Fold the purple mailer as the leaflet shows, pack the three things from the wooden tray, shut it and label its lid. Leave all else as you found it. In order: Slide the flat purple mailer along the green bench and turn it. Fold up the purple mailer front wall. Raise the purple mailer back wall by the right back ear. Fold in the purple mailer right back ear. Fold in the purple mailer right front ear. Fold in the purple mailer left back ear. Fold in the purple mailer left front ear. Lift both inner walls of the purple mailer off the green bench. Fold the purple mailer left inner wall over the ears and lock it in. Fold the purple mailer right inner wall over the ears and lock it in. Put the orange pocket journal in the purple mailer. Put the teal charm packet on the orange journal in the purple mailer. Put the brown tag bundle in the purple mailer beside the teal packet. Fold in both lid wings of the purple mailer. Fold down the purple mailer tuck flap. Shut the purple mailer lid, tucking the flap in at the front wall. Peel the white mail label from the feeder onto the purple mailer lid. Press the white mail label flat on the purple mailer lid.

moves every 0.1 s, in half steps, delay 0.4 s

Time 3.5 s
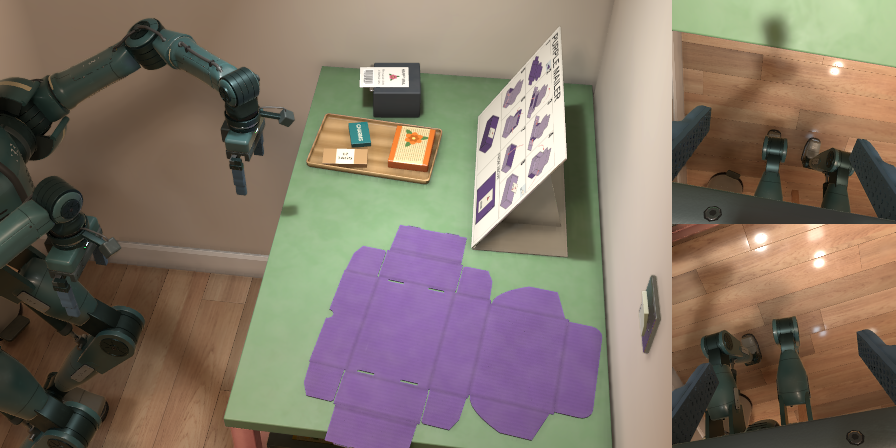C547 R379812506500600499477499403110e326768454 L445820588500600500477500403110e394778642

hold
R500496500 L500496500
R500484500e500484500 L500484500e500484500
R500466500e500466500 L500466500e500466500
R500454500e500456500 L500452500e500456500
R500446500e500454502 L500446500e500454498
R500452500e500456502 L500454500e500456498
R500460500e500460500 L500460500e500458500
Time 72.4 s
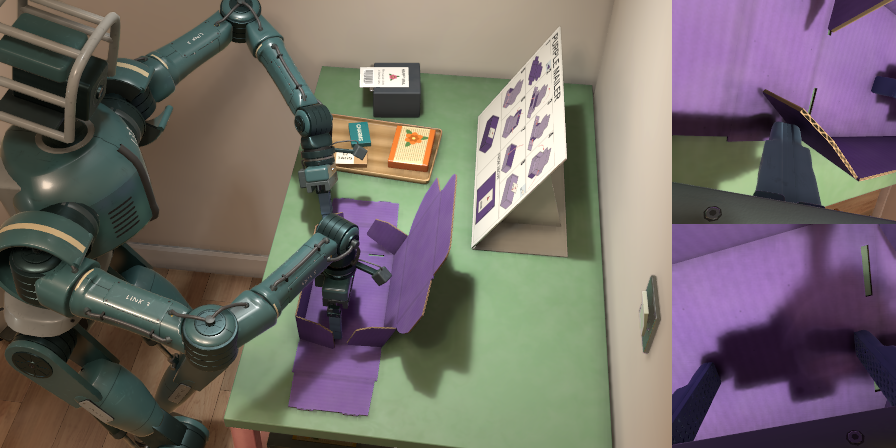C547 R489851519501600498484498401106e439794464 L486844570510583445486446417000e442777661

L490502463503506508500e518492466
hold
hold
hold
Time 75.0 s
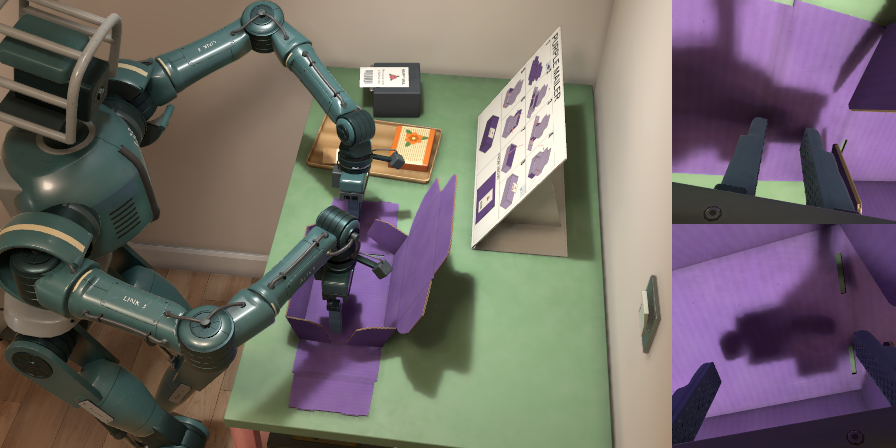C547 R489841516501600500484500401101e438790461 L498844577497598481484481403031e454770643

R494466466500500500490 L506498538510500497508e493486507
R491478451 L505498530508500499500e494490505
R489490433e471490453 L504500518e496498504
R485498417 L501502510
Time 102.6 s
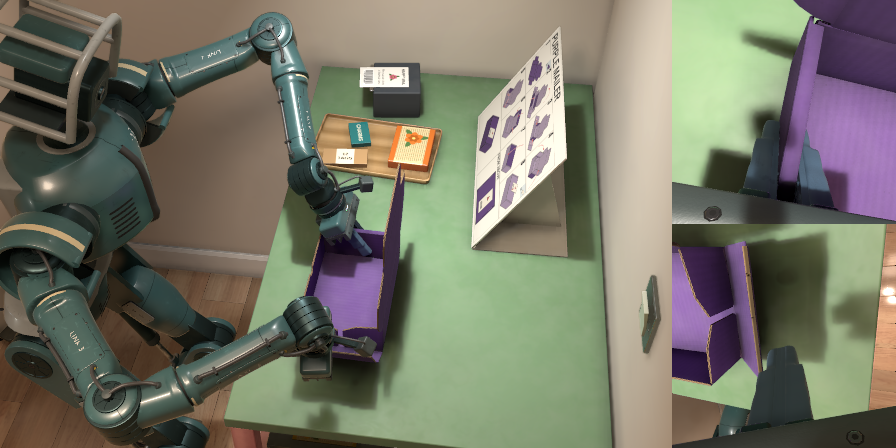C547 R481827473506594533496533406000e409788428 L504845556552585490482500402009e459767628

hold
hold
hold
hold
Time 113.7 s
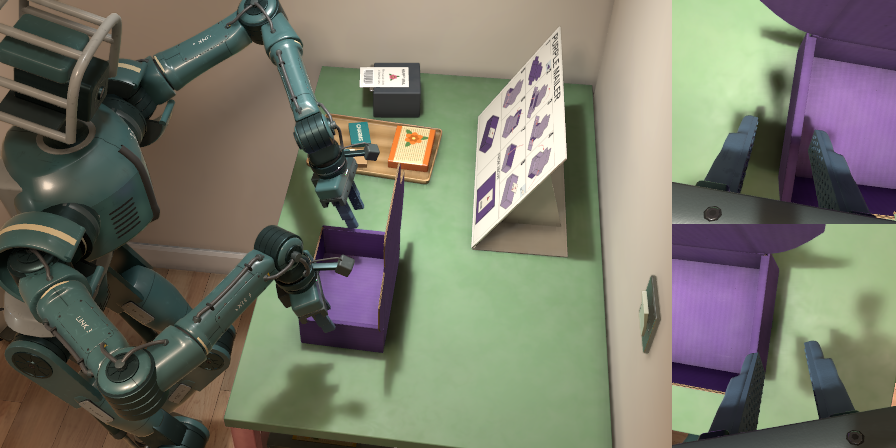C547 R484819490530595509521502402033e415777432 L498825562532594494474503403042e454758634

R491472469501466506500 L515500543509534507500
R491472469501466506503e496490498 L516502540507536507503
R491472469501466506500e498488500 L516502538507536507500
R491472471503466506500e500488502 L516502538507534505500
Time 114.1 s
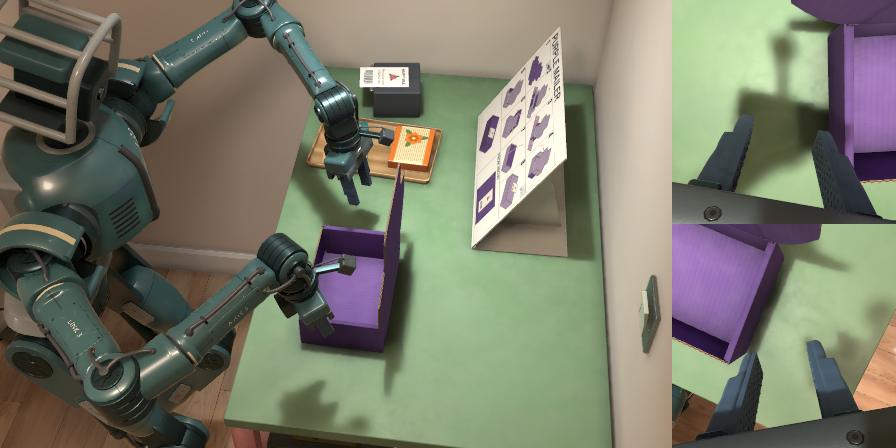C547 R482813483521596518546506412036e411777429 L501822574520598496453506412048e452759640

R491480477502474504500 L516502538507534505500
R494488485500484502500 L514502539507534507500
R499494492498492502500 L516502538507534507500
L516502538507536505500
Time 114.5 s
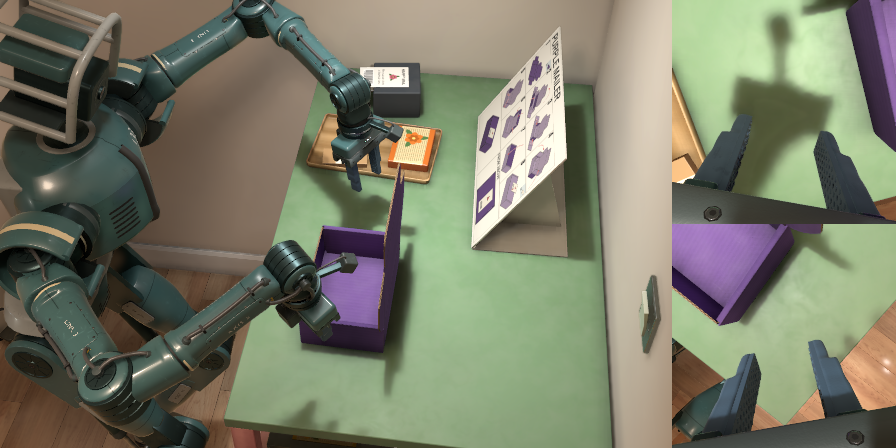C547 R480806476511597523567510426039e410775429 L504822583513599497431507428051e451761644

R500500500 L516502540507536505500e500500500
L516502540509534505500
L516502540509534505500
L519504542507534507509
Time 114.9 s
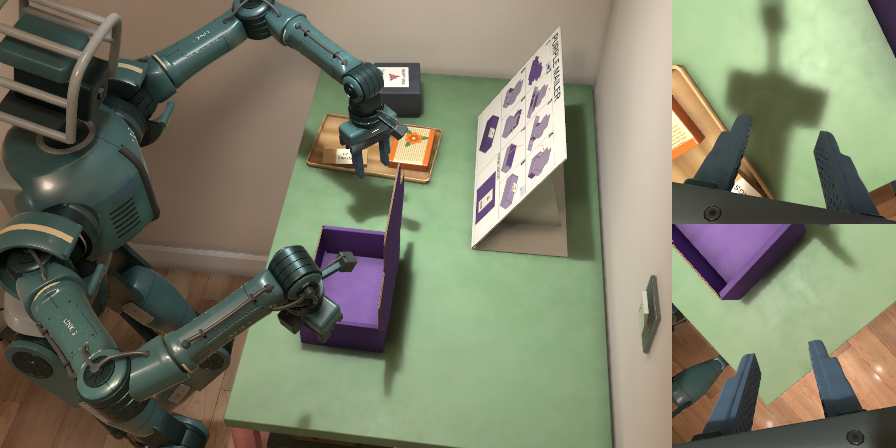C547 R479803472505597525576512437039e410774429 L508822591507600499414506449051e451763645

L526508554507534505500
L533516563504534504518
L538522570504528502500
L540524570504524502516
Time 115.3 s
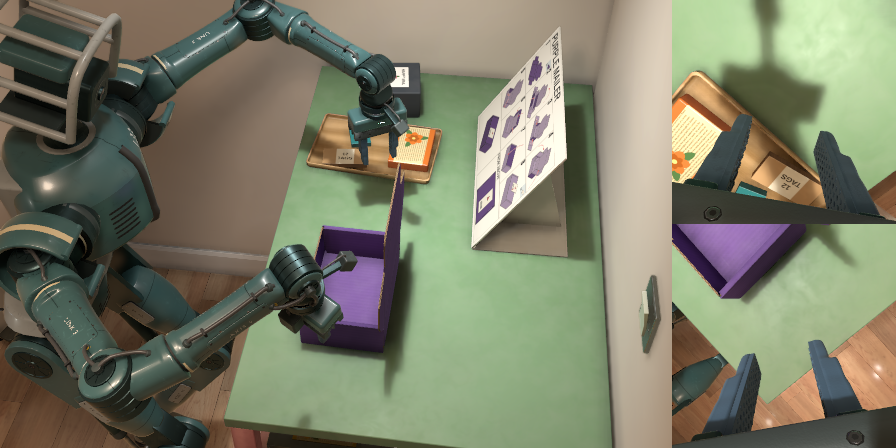C547 R479803472505597525577512437039e410774429 L511822600503600503404504474051e451764645

L539526568504522500500e508514495
L539526568502522500516e509514491
L540524570502522500500
L537524566504520500508
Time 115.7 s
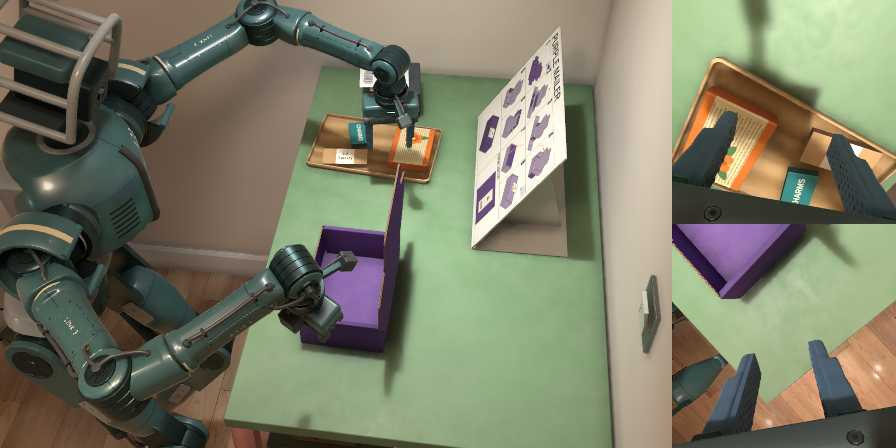C547 R479803473505597525576512437039e410774429 L518825614501600506400501498072e451768646

L529518549502516500500
L520512532502510500500
L510506515
hold
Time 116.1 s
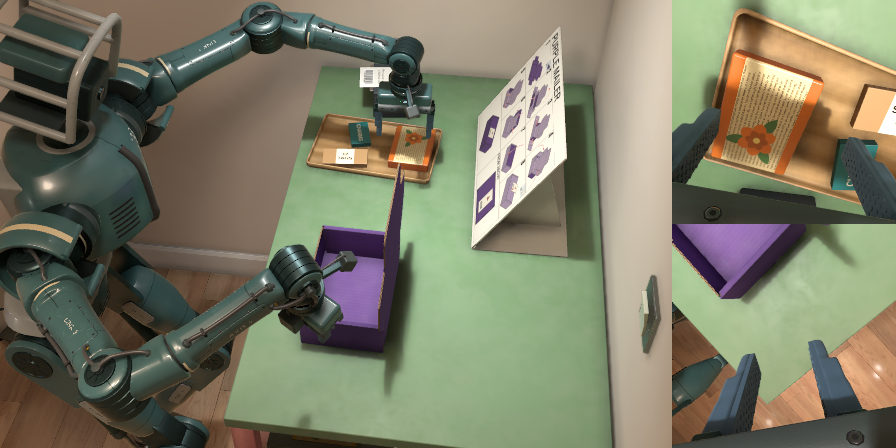C547 R479803472505597525576512437039e410774429 L527831629501600508401500514096e454772644

hold
L499508494
L499520488
L498534482500502500500
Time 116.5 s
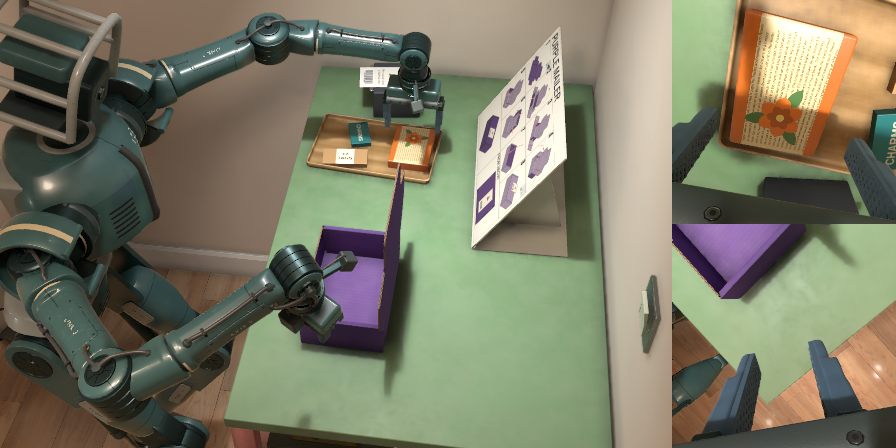C547 R479803472505597525576512437039e410774429 L532834637502600509403500522101e456776640

L498540482
L499538490
L500530496
L500520500
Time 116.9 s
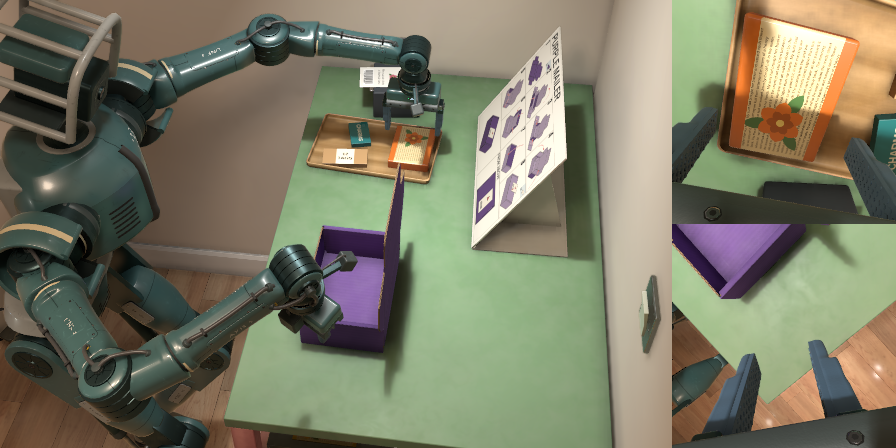C547 R479803472505597525576512437039e410774429 L531836636502600509403500522101e456776640

L500514502
hold
L500502500
L500500500500500498496
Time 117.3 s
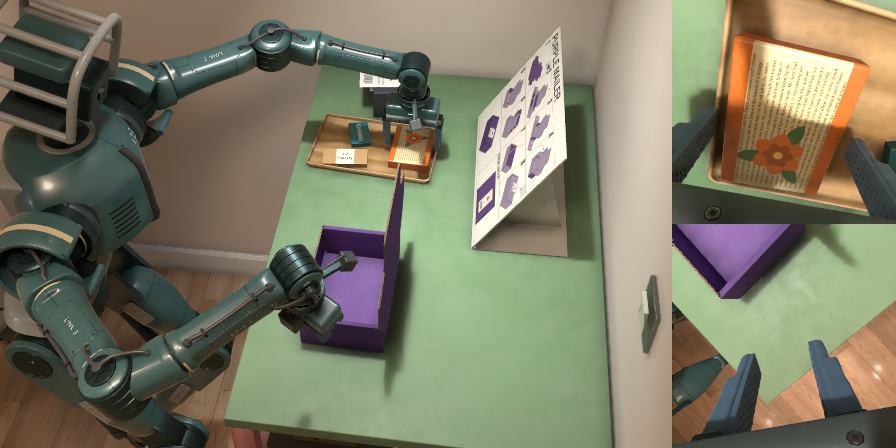C547 R479803473505597525576512437039e410774429 L531844633502600509403500523101e456780640

L500500500
L500500500500500500496
hold
L500500500500500500496
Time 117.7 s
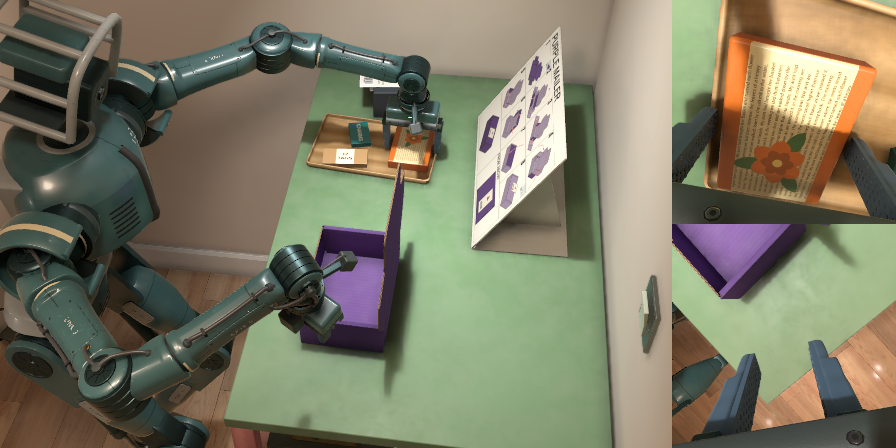C547 R479803473505597525576512437039e410774429 L531846633502600509403500523101e457781640

hold
L500500500500500500496
hold
hold
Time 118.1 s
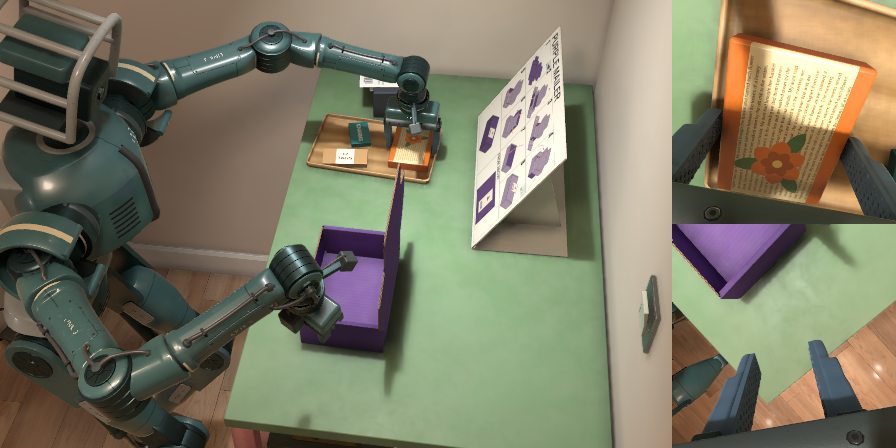C547 R479803472505597525576512437039e410774429 L531846633503600509403500523094e456781641

hold
L500488500
L500476500e498482500
L500460498
L495452492
L488452481
L480456466
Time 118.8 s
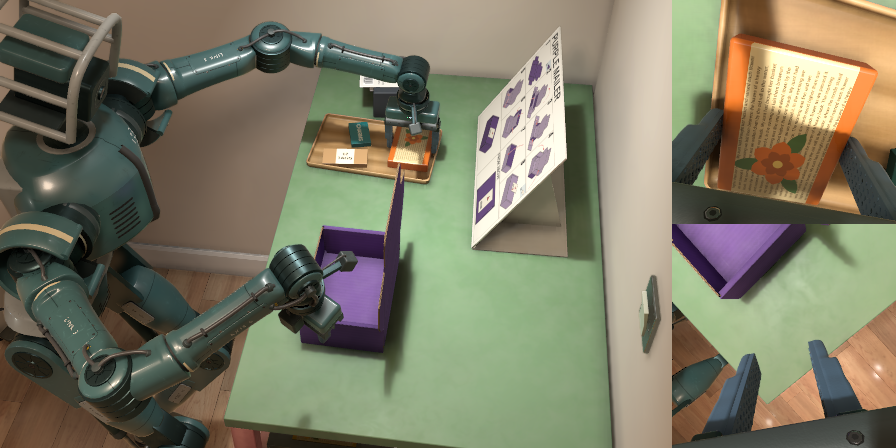C547 R479803473505597525576512437039e410774429 L531845633502600509403500523090e456781641

L470462445
L460466430498498500500e487470513
L453466423e489470509
L449466419e492472503
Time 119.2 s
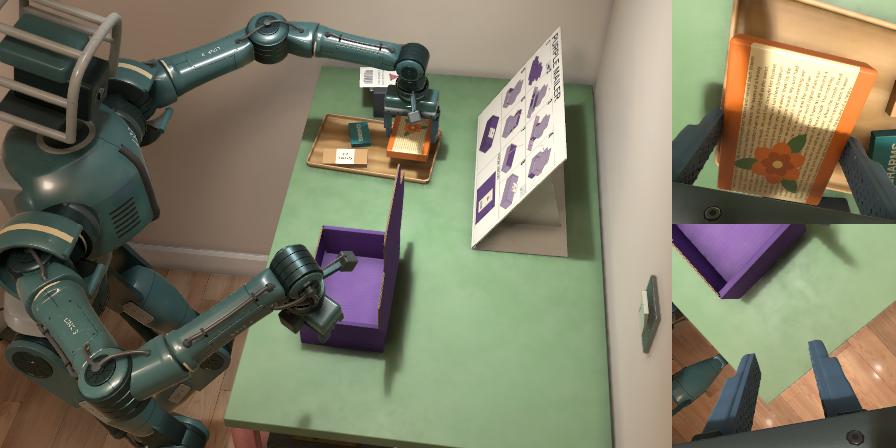C547 R479803473505597525576512437039e410774429 L530836631503600509403501523090e455775642

L451468415e499474492
L452474413500498502500e502478484
L456482410e507482475
L460490408500498500500e513486468
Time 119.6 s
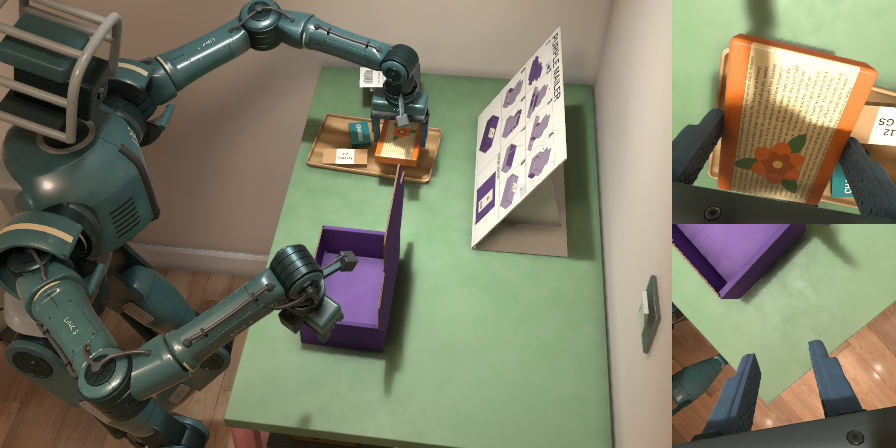C547 R479803473505597525576512437039e410774429 L522828617503600509403501522090e452769645

L462494404498498500500e514488462
L462496404498498500500e517492456
R500500500 L462496406e517490452
L462498406500498500500e516490446
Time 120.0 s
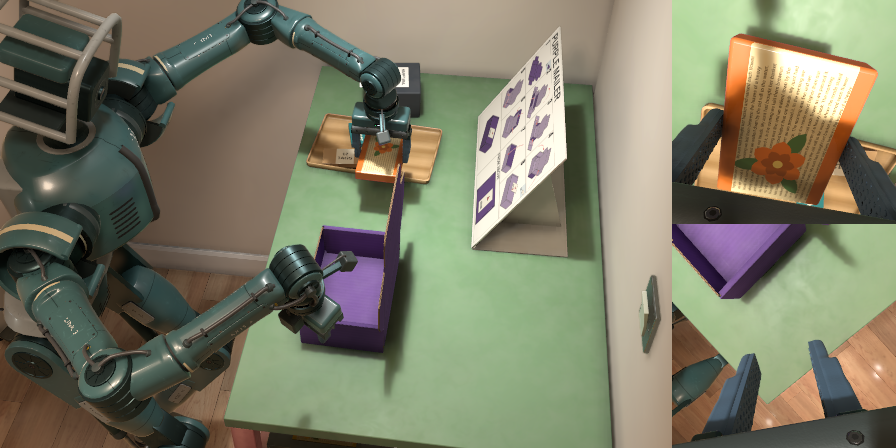C547 R479803472505597525576512437039e410774429 L511822598502600509402500521090e453764642

L466498405e515490438
L469498403e515494432
L475498402e514496424
L481500401e511500416
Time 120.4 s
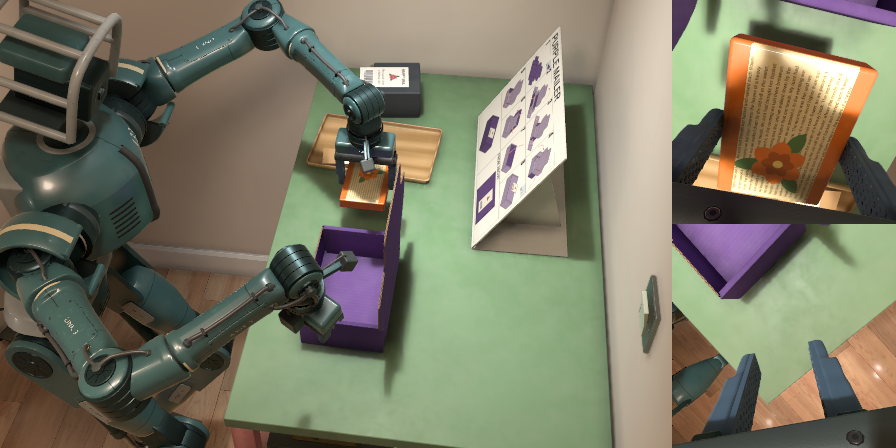C547 R479803473505597525576512437039e410774429 L503822577502600509402501520090e456762632

L485500399e507504413
L485500401e503510413
L487504415498500500500e498508424
L491510435
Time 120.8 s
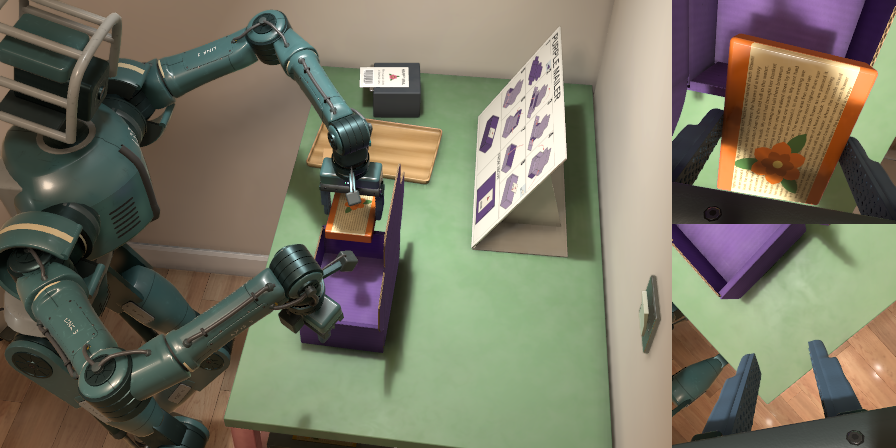C547 R479803473505597525576512437039e410774429 L496821556502600509402501519090e460760617

L498516458
L504522477
L505526491
L504524498
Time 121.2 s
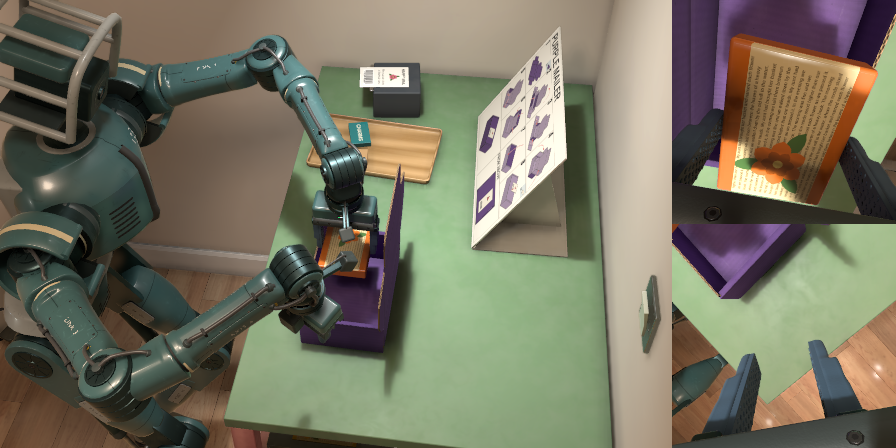C547 R479803472505597525576512437039e410774429 L493822535502600509402500519090e460762598

L502512500
L500504500
L500500500
hold
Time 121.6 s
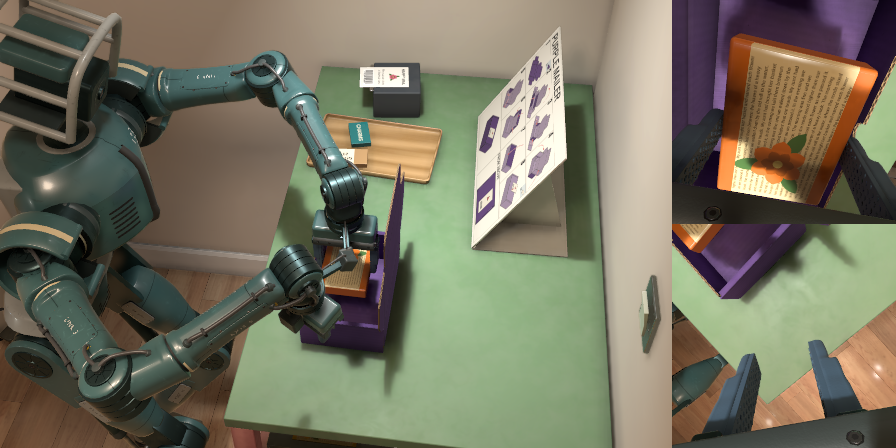C547 R479803473505597525576512437039e410774429 L493827528502600508402500519090e460765592

L500500500
L502506500
L504518500
L502534498
L502548498
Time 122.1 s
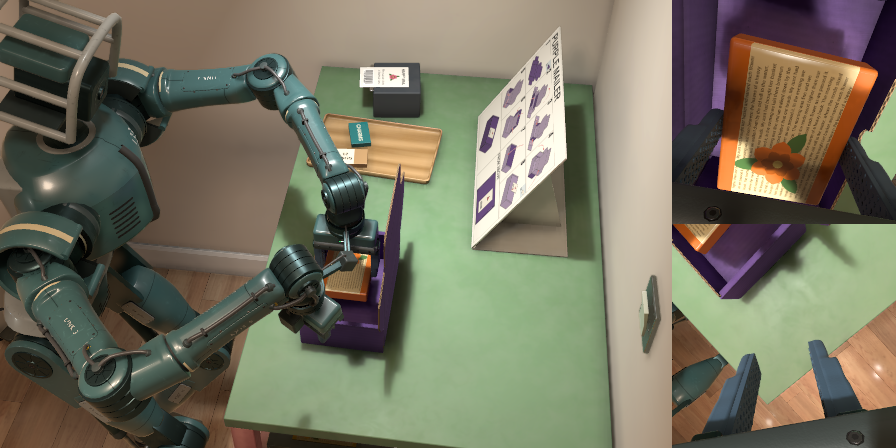C547 R479803473505597525576512437039e410774429 L493828528502600508402501519090e461766592

L500554500e503520494
L500550502
L500538500
L500528500
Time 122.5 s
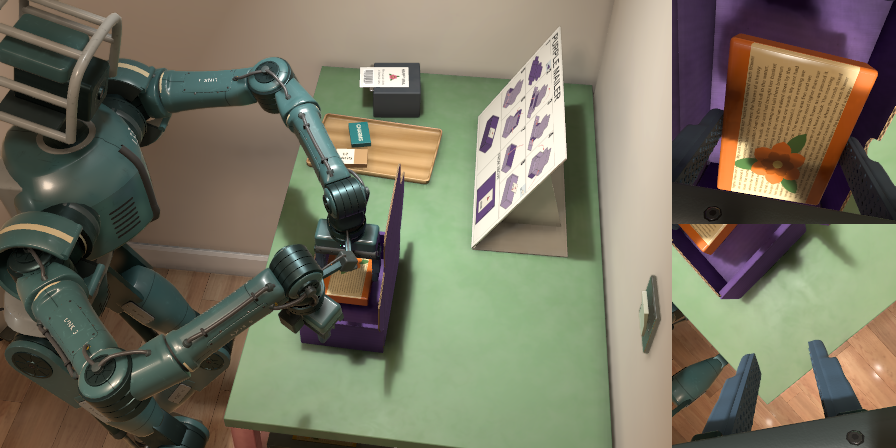C547 R479803473505597525576512437039e410774429 L494833528502600508402501519090e461769591

L500518500
L498510500500500500510
hold
L500500500
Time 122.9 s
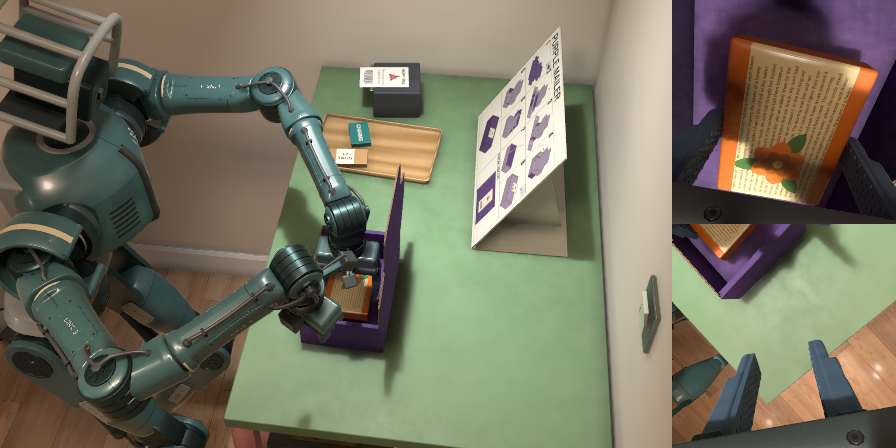C547 R479803473505597525576512437039e410774429 L494843528502600508402500519090e462773590

hold
hold
hold
hold
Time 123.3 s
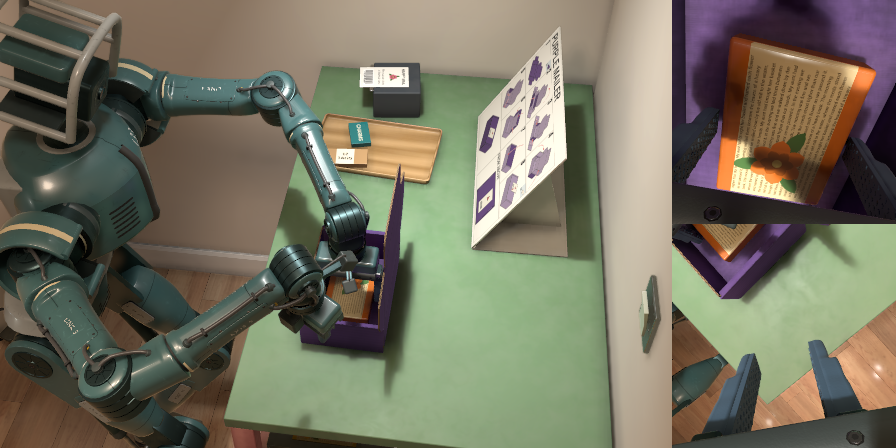C547 R479803473505597525576512437039e410774429 L494846528502600508402501519100e462775590

hold
L500490500
L500476500
L498450500
L494430503
L492426505e495458507
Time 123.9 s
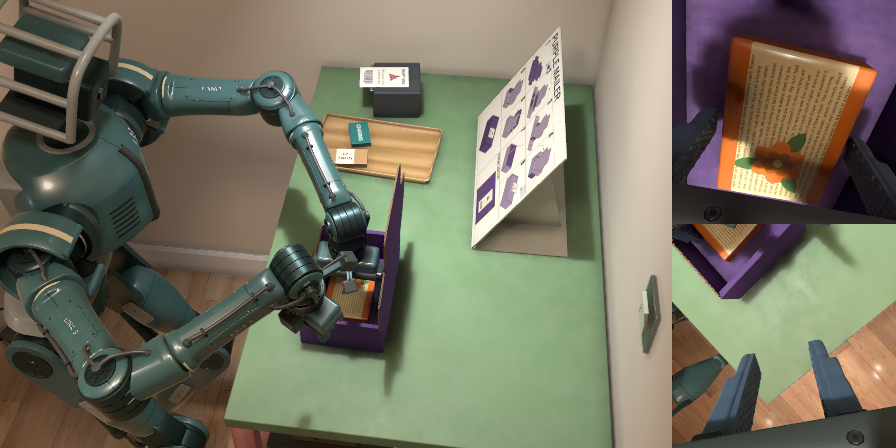C547 R479803473505597525576512437039e410774429 L494846528502600508402500519100e462775590

L495434509e493460509
L498450518
L502466534
L506480554
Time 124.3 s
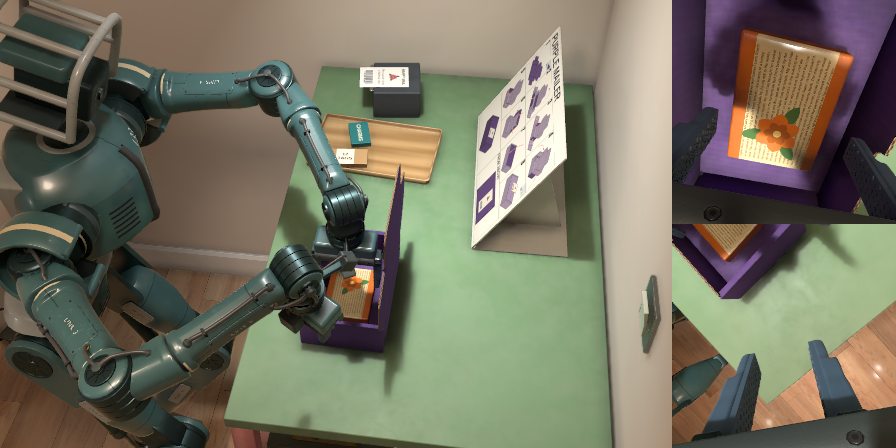C547 R479803473505597525576512437039e410774429 L493834528502600508402501519100e462770592

L509490569
L513494585e500488574
L514496595e495488583
L513498601500498500500e491494585
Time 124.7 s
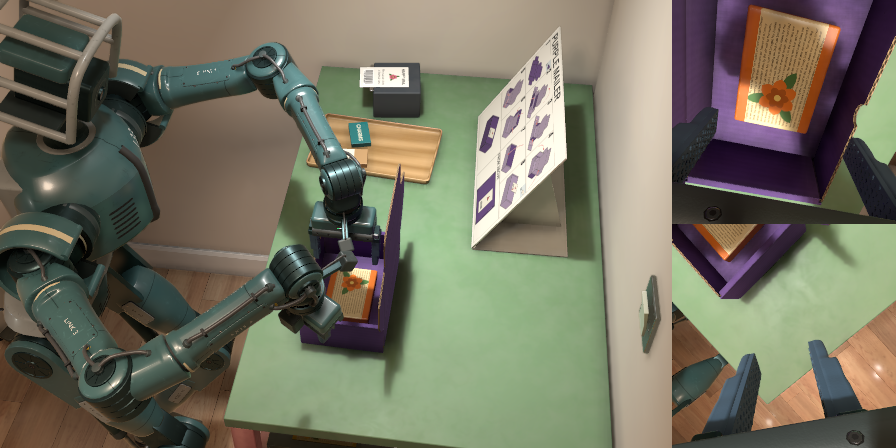C547 R479803473505597525576512437039e411774429 L493824534502600508402501519100e461763596

L513498601e485498586
L511498601500496500500e481500583
L509500602498492500500e477504583
L507500602498492500500e472504579
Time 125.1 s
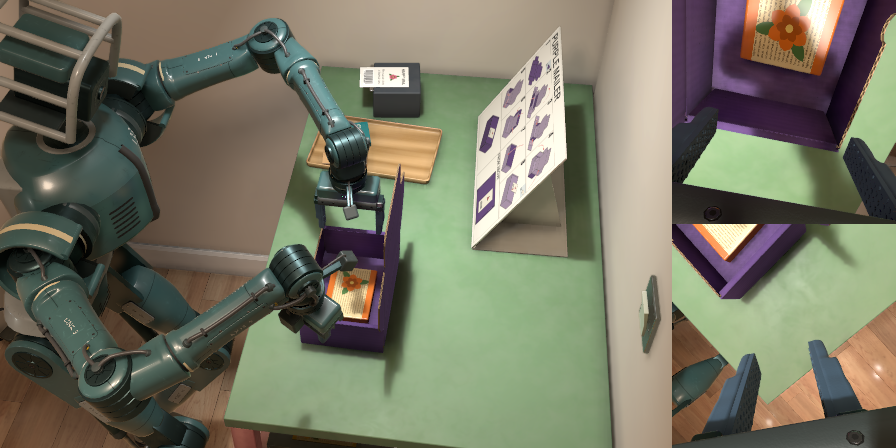C547 R479803473505597525576512437039e410774429 L495823553502600508402501519100e460761613

L507500600498492502500
L507500600498492502500
L507500602498490500500
L505500602498490500500e460508563
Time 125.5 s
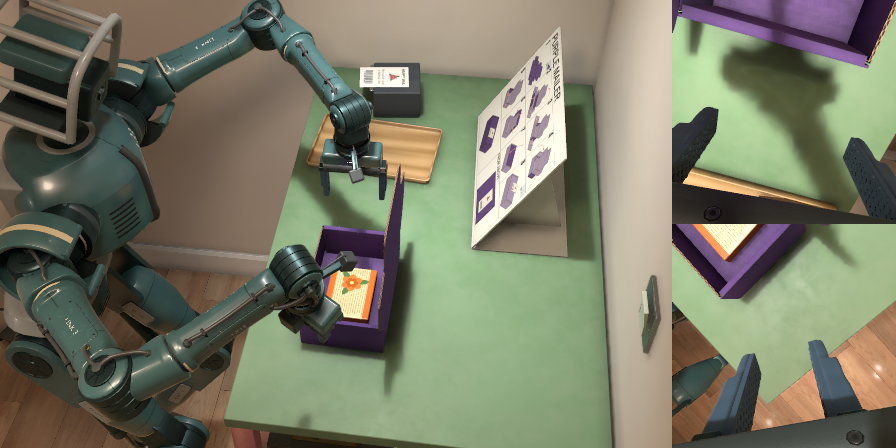C547 R479803473505597525576512437039e410774429 L498823576502600507401501515100e456761632

L505498600498490500500
L507500600498492500500
L507502602498492500496
L507510600498490500500
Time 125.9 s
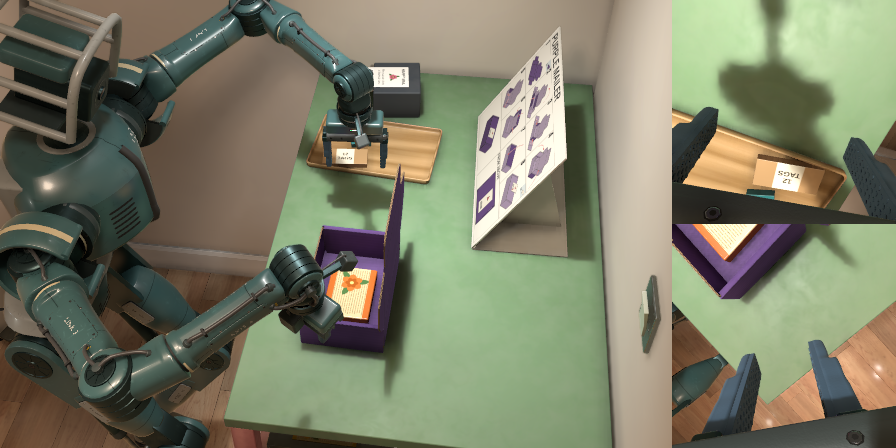C547 R479803473505597525576512437039e410774429 L499823598501600505400501508100e448764649

L504520596500492500496e466518536
L504532592500492500500e467518532
L503540588498492500496e471520527
L503544584498492500500
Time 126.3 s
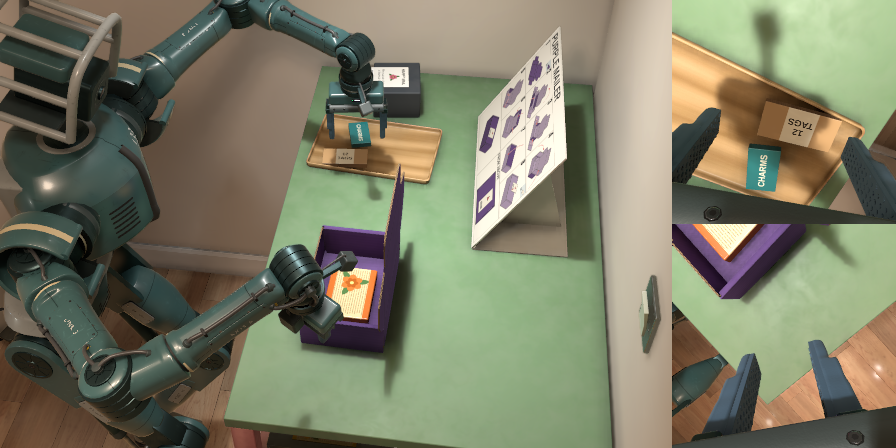C547 R479803473505597525576512437039e410774429 L500823621501600502400501501096e439767661

L502542578498494500496
L502530560500496500500
L500520540500496500496
L500508520
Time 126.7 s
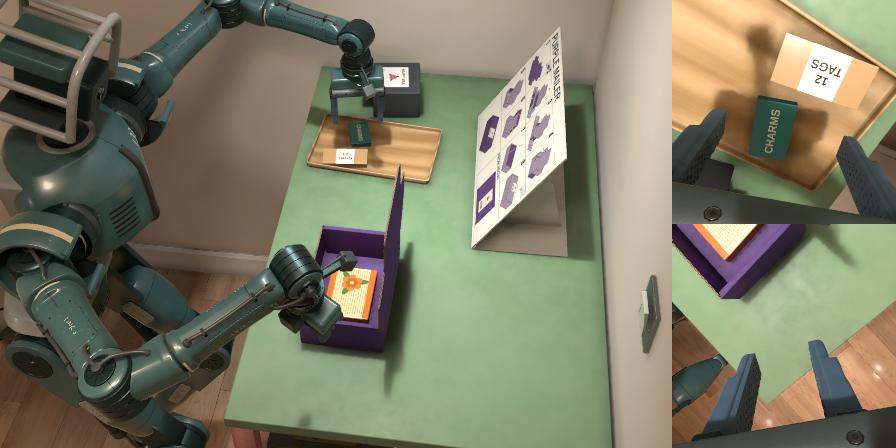C547 R479803473505597525576512437039e410774429 L501830641500600501400500495088e432771668

L501502506500500500496
hold
L500500498500500500496
hold
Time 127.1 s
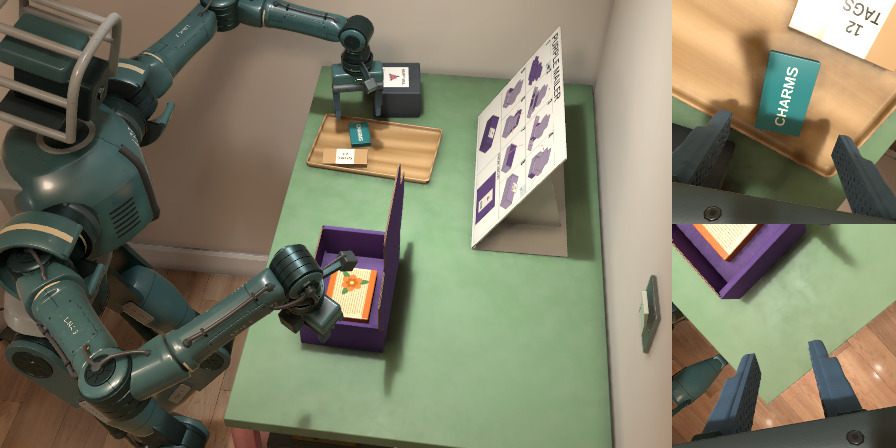C547 R479803473505597525576512437039e410774429 L501836652500600500400500492080e429775671

L500500500500500500496
hold
L500500500500500500496
L502504496
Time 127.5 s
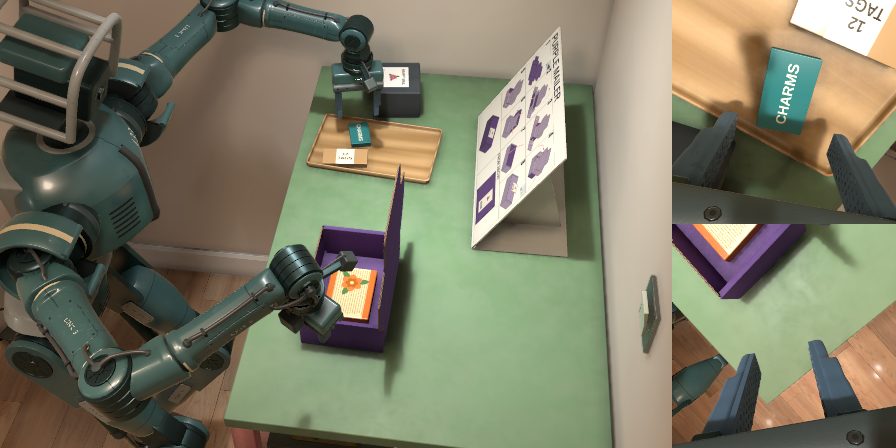C547 R479803473505597525576512437039e410774429 L501836653500600500400500492072e429775671

L501514490
L502526484
L504536479
L504540481
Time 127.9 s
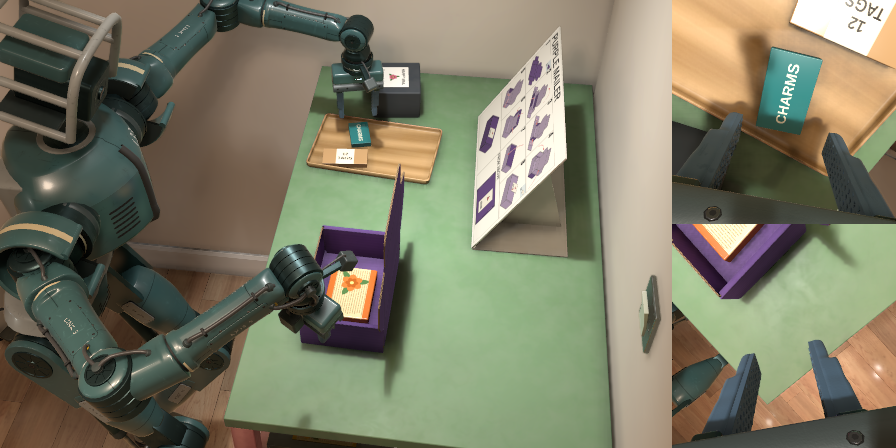C547 R479803473505597525576512437039e410774429 L501837653500600500400500492064e429775671

L501536490
L500526498
L500516500500498498500
L500510500
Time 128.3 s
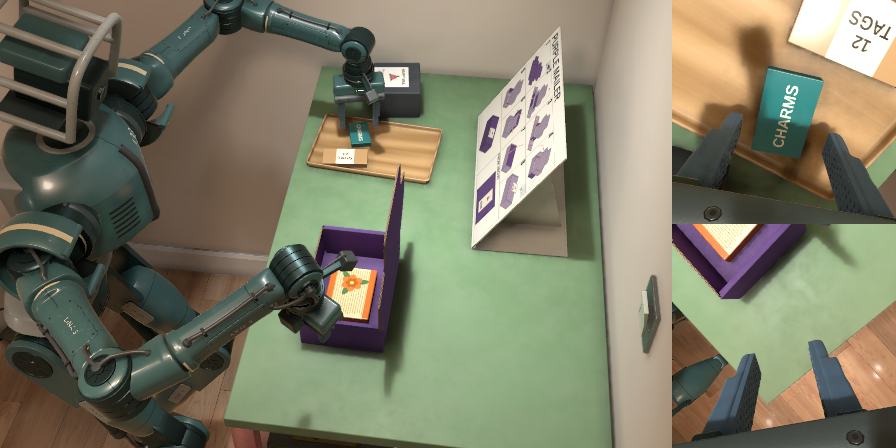C547 R479803473505597525576512437039e410774429 L502843649500600500400500492064e430776670

L500504500500500500500
hold
hold
L500500500500500500497
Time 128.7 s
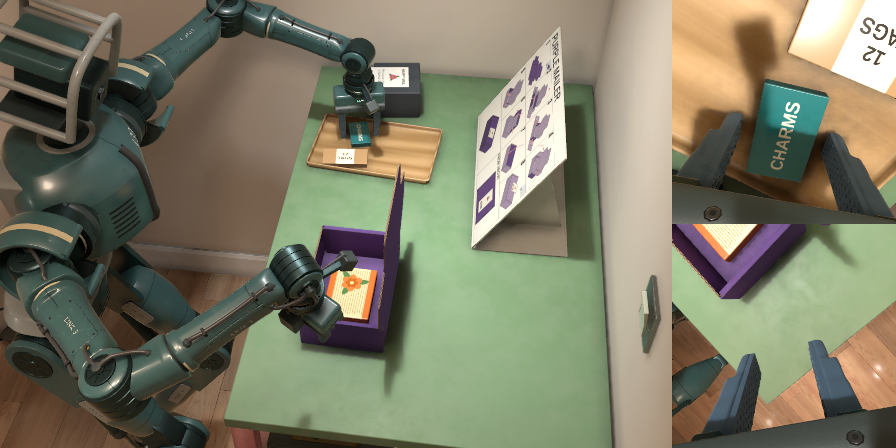C547 R479803473505597525576512437039e410774429 L502848648501600500400501491064e431778670

hold
L500500500500500500497
hold
L500500500500500500497
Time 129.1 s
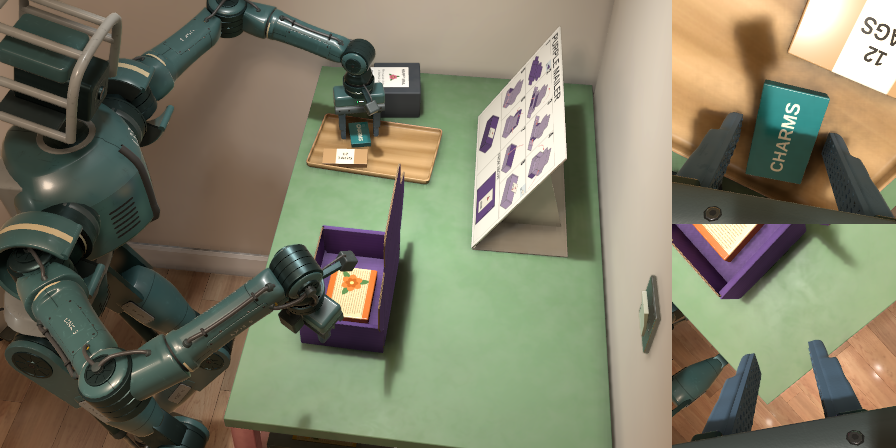C547 R479803473505597525576512437039e410774429 L502848648500600500400500491063e431778670

hold
L500500500500500500497
hold
L500500500500500500497
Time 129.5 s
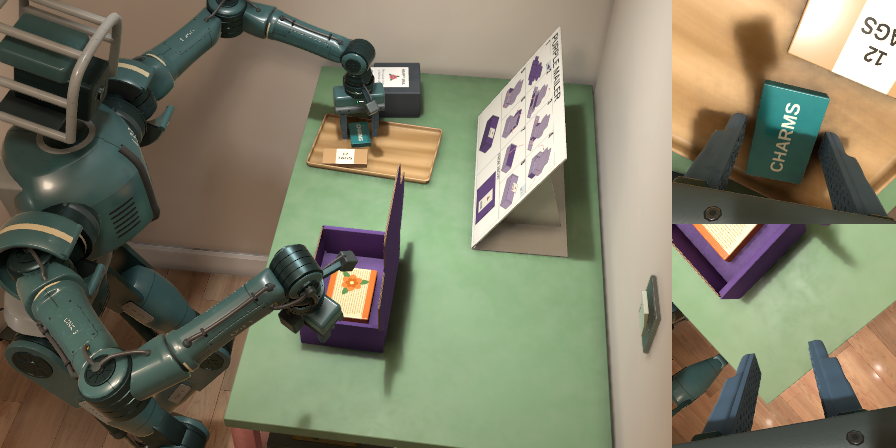C547 R479803473505597525576512437039e410774429 L502848648500600500400500491055e431778670

hold
L500500500500500500497
hold
L500500500500500500497
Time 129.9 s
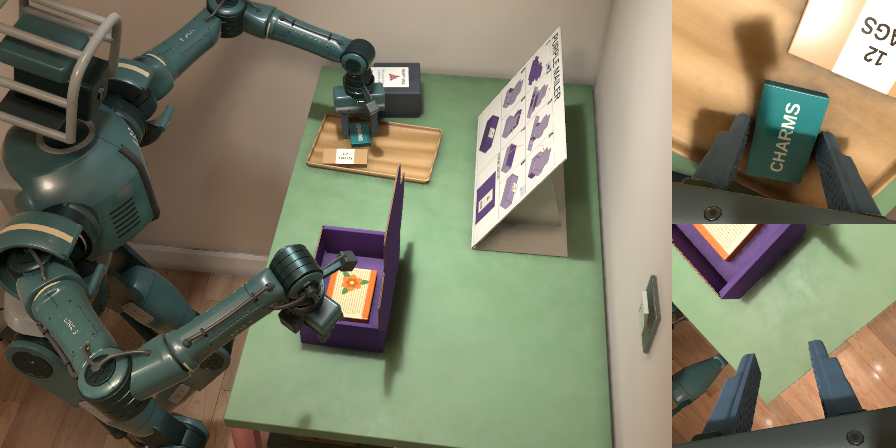C547 R479803473505597525576512437039e410774429 L502848648500600500400500491049e431778670

hold
L500500500500500500497
hold
L500500500500500500497
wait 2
L500488500e502488498
L500476500
L502458496
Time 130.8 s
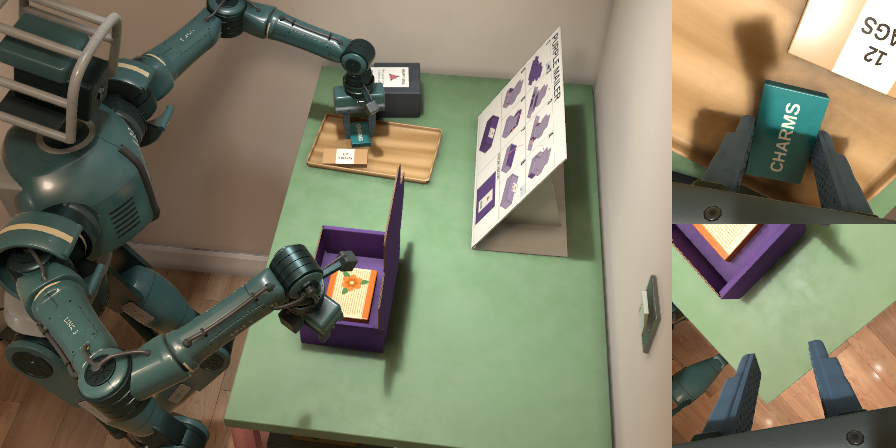C547 R479803473505597525576512437039e410774429 L502848648500600500400500491044e431778670

L499448490500496500500
L499444472500488500500
L499448454500480500500
L499450432500472500500
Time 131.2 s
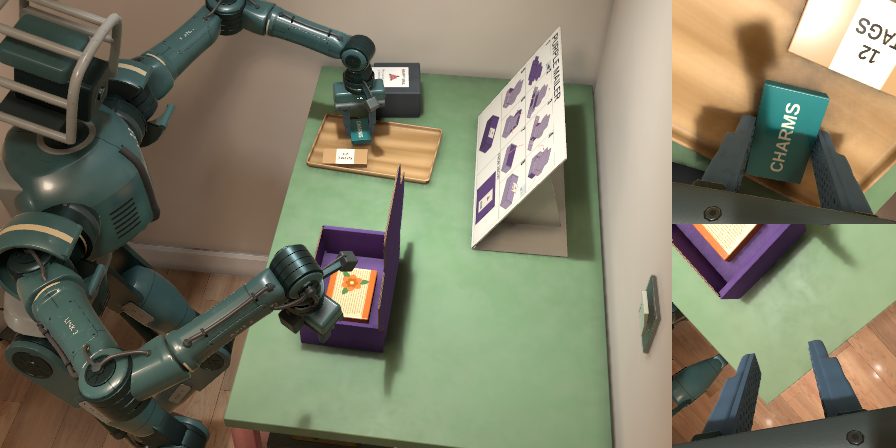C547 R479803473505597525576512437039e411774429 L502845648500600500400500491044e431777670

L497452418500466500500
L497456412500462500497e529470471
L497460412500462500500e531468467
L495472412500462500500e529474467
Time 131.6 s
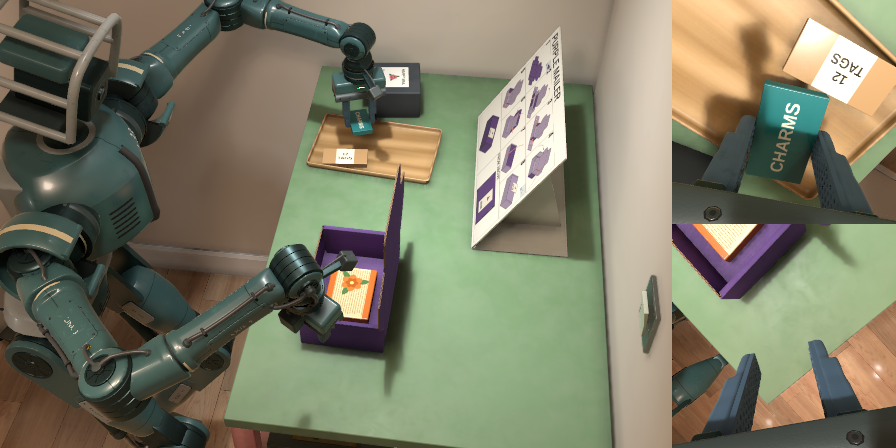C547 R479803473505597525576512437039e411774429 L502833640501600500402501480044e431773669

L495484416498462500500e530482465
L495494416498462500500e530484463
L495498416500462500500e532484458
L493498416500464500500e532486456
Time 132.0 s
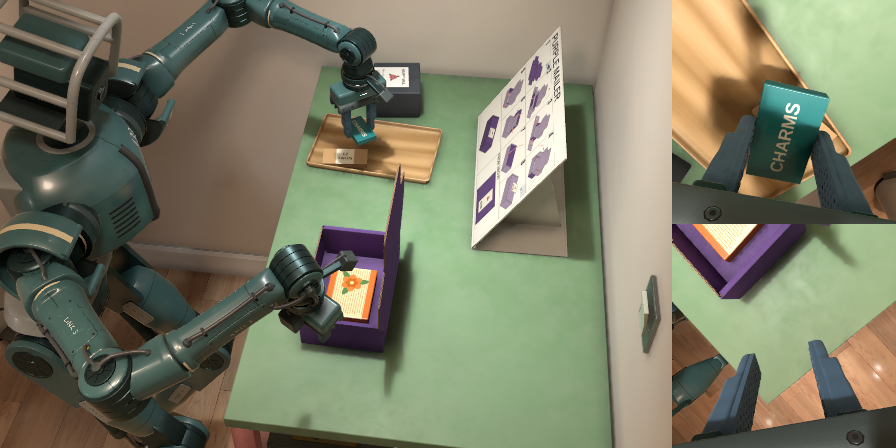C547 R479803473505597525576512437039e411774429 L501823621501600501411501454044e437767663

L493498418498464500500e529486455
L495498418498462500500e529486451
L495498416498462500500e528486447
L493498416500462500500e528486443
